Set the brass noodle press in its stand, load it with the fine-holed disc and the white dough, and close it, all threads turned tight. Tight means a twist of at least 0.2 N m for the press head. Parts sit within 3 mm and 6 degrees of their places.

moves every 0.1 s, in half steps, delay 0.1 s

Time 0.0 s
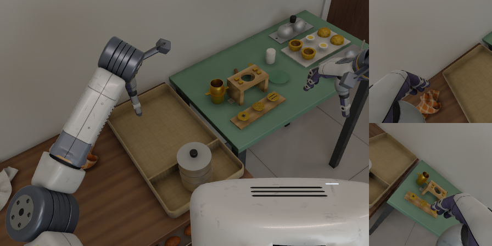C548 R569654401500600500446500584096t515488623i521606624m504606625r487607622l472604602e633660345 L446648406500600500554500416096t515512623i521394624m504394625r487393622l472396602e420635321

hold
B500498503
B500493511
B500486521
B500478532
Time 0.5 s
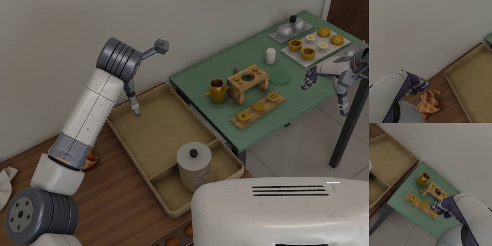C548 R568654403500600500444500583096t515488623i521606624m504606625r487607622l472604602e633660347 L444647405500600500556500417096t515512623i521394624m504394625r487393622l472396602e420635321

B499471542
B497465551
B496459559
B494454566
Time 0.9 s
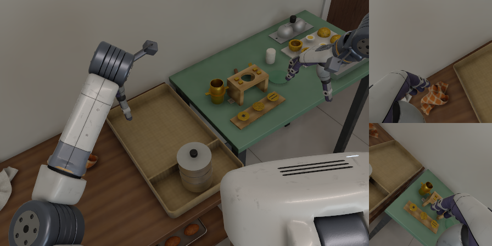C548 R560654415500600500433500575096t515488623i521606624m504606625r487607622l472604602e632660366 L437648401500600500567500425096t515512623i521394624m504394625r487393622l472396602e424635314

B491450571
B488448575
B484446578
B480446580
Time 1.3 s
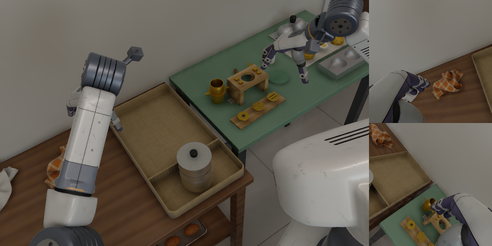C548 R547655430500600499419501558096t515488623i521606624m504606625r487607622l472604602e628660397 L431648390500600500581500442096t515512623i521394624m504394625r487393622l472396602e435635303

B477447579
B475450577
B473454574
B472460569
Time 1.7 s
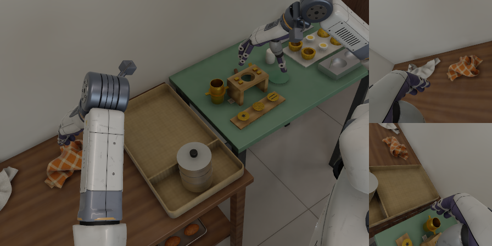C548 R534654438500600500407500537096t515488623i521606624m504606625r487607622l472604602e620660426 L430648371500600500593500463096t515512623i521394624m504394625r487393622l472396602e455635288

B473465563
B476470557
B478476549
B482482538
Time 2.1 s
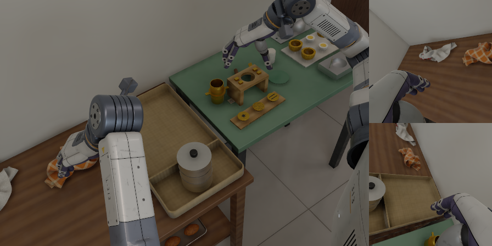C548 R525654438500600500402500519096t515488623i521606624m504606625r487607622l472604602e610660444 L435647353500600500598500481096t515512623i521394624m504394625r487393622l472396602e476635277

B486487528
B491492519
B496496508
hold
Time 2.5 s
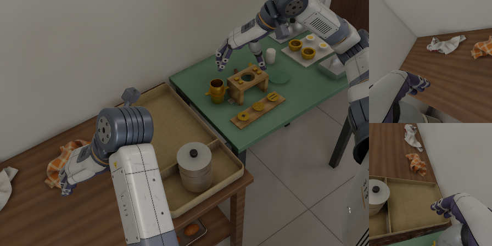C548 R521654437500600500401500512096t515488623i521606624m504606625r487607622l472604602e605660450 L439647345500600500599500488096t515512623i521394624m504394625r487393622l472396602e486635271

hold
hold
hold
hold
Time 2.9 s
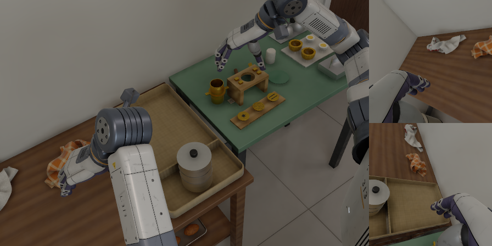C548 R521654437500600500401500512096t515488623i521606624m504606625r487607622l472604602e605660450 L438648346500600500599500488096t515512623i521394624m504394625r487393622l472396602e487635271

hold
Ri501500500r500494501l500499500
Ri502500500m501500500r500467498l502482507
Rm502500500r502438474l505451500
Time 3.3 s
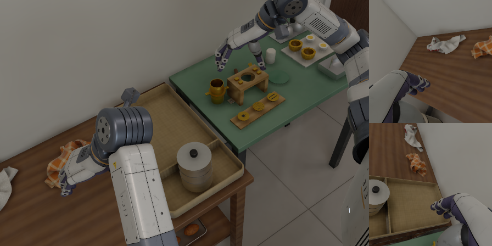C548 R521654437500600500401500512096t515488623i522605624m504606625r487603622l472603603e605660450 L438648346500600500599500488096t515512623i521394624m504394625r487393622l472396602e487635271

Ri502500500m502500500r502445453l507438474
Rr503470452l505457455
Rl503484459
Rl501499482
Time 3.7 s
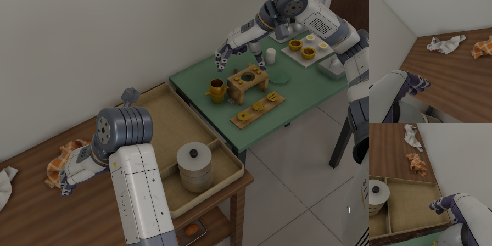C548 R521654437500600500401500512096t515488623i524605624m506606625r490540574l479538572e605660450 L438648346500600500599500488096t515512623i521394624m504394625r487393622l472396602e487635271

Rl501500497
R497512511500502500500t500510501i500486501m500489500r500501496l500501497
R490538536500506500500t500512501i500485501m500488500
R483562561500512500500t500513501i500487500m500488500
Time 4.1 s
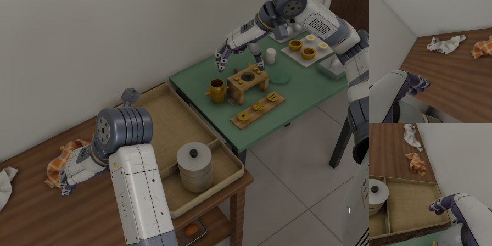C548 R520656438500600500401500513090t515493624i524597626m506600625r490540568l479539561e605660450 L438648345500600500599500488096t515512623i521394624m504394625r487393622l472396602e487635271

R479576575500514500500t500511500i500496500m500489500
R477580580500516500500t500506500i500496500m500495500
R476582581501516501500t500505500m500495500
R476584581501516501500t500507500i500496500m500497500r500500499e515508492
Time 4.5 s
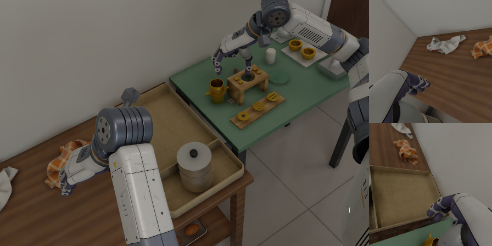C548 R516671453501600499403501523068t515505624i524588625m506589625r490541566l478539560e609665448 L438648346500600500599500488096t515512623i521394624m504394625r487393622l472396602e487635271

R475582579501514501500t500502500i500499500m500498500r501500500
R476582581501516501500
R476582581501516501500t500498500
R476582581501516501500
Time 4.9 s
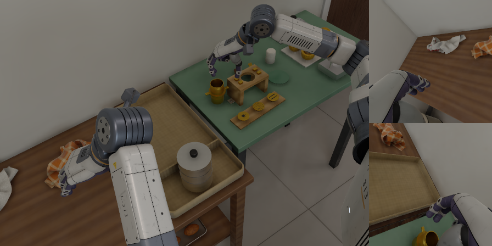C548 R512688469500600499406500533063t515508624i524586625m506587625r491540566l479539560e611666447 L438648346500600500599500488096t515512623i521394624m504394625r487393622l472396602e487635271

R475582579501516501500r499500500
R476578578501514501500e475478514
R476572572501514501500
R483554556501510501500
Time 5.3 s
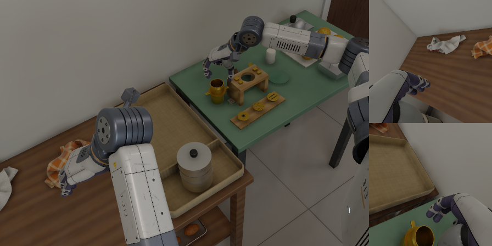C548 R507704485500600499409501542064t515508624i524586625m506587625r490540566l479539560e607664448 L438648346500600500599500488096t515512623i521394624m504394625r487393622l472396602e487635271

R491528529501506501500
hold
hold
hold
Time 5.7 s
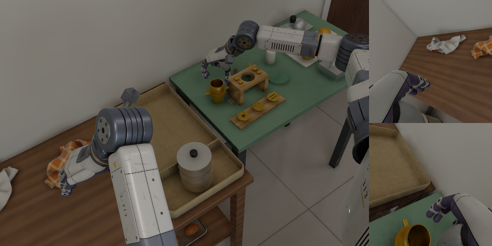C548 R505710491500600500411500545064t515508624i524586625m506587625r490540566l478539560e604661450 L438648346500600500599500488096t515512623i521394624m504394625r487393622l472396602e487635271

hold
R499500501
R499510501
R497530500
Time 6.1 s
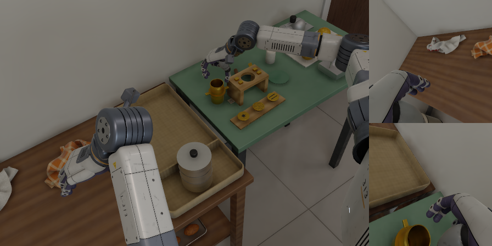C548 R505710491500600500411500546064t515508624i524586625m506587625r490540566l478539560e604661450 L438648346500600500599500488096t515512623i521394624m504394625r487393622l472396602e487635271

R497546500
R499552501501500499500
R499544501
R500526500
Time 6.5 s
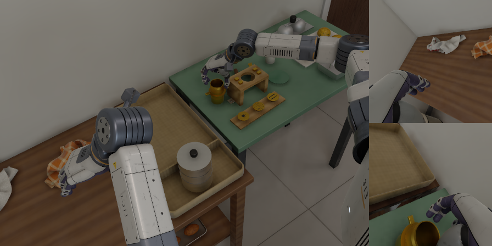C548 R505719491500600500411500546064t515508624i524586625m506587625r490540566l478539560e603662450 L438648346500600500599500488096t515512623i521394624m504394625r487393622l472396602e487635271

hold
hold
R500500500t500505500i500495500m500495500
Rt500512500i500488500m500488500
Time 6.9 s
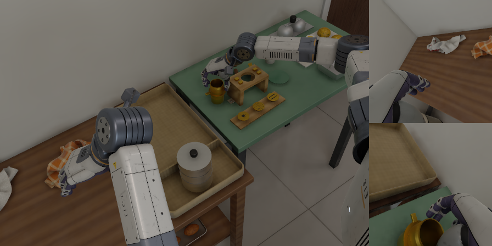C548 R505721491500600501411500546063t515508624i524586625m506586625r490540566l478539560e603662450 L438648346500600500599500488096t515512623i521394624m504394625r487393622l472396602e487635271

Ri500488500m500488500
Rt500506500i500494500m500493500
Ri499501499m500501499r500500499
Rt501513498i499497499m500497498r500500497l500500498
Rt502521496i499492499m500493497l501500497
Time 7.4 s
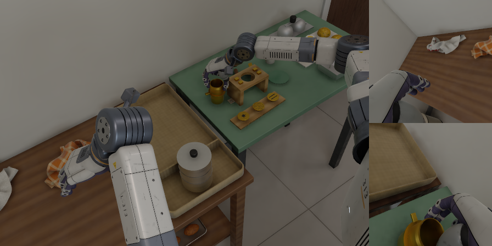C548 R505721491500600500411500546048t515515625i524577626m506577626r490540566l478539560e603662450 L438648346500600500599500488096t515512623i521394624m504394625r487393622l472396602e487635271

Ri499491499m500491498r500500497
Rt501522495i499486498m500487497r500500497l501501498
Rt501522495l501500498
Rr500500497l500500498
Rt501523495l500500498
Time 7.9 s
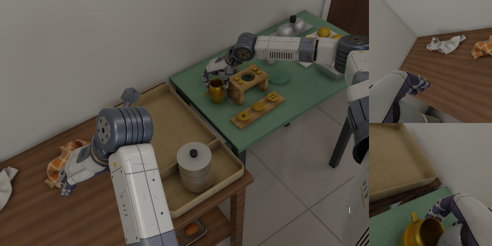C548 R505721491500600500411500546045t515517624i524576625m506577625r490540562l479540556e603662450 L438648346500600500599500488096t515512623i521394624m504394625r487393622l472396602e487635271

Ri499488498r500501497l500500498
hold
R500482500r500501497l500501498
R500448500500496500500
R500410500499492501500
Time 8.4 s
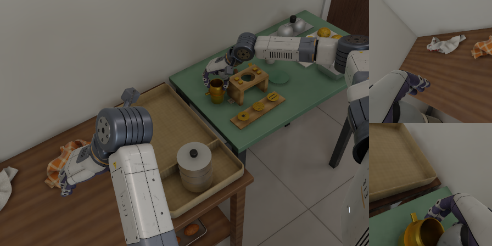C548 R505720491500600500411500546045t515517624i524576625m506577625r490541558l478540553e603662450 L438648346500600500599500488096t515512623i521394624m504394625r487393622l472396602e487635271

R501386499499488501500r500501499l500501499
R520386501500486500500e510494499
R550406511501484501500e522512491
R585442520500486500500e538534479
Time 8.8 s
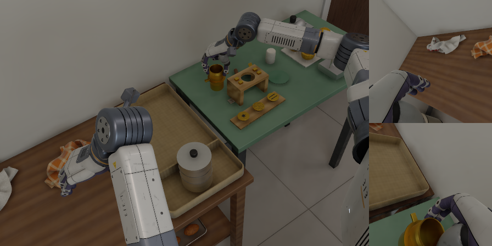C548 R506700491499600500408499539045t515517624i524576625m506577625r490542556l478542551e604661450 L438648346500600500599500488096t515512623i521394624m504394625r487393622l472396602e487635271

R606478525499486501500e547546471
R610500527500488500500
R601508522500490500500
R574506517500492500500
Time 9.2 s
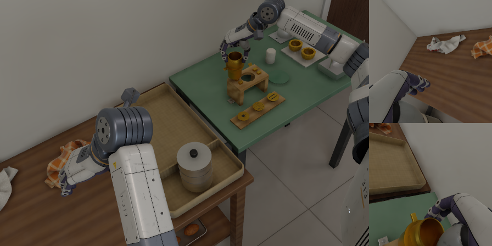C548 R525694496499600500405499530045t515517624i524576625m506577625r490542556l478542551e613669445 L438648346500600500599500488096t515512623i521394624m504394625r487393622l472396602e487636271

R536502508
R510500502
Rt503524495r499501499
hold
